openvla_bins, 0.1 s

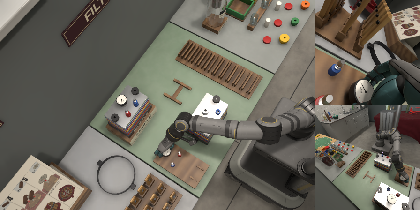R 38 203 1415, 9 39 92, -84 53 -14, 38, tips 13 14 104, 18 65 105, 3 65 105. Base. Camera 2215, -8 -38 -92

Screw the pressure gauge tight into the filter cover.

137 113 115 128 128 128 74 128 128 128 128 128 128 128 128 128 128 128 128
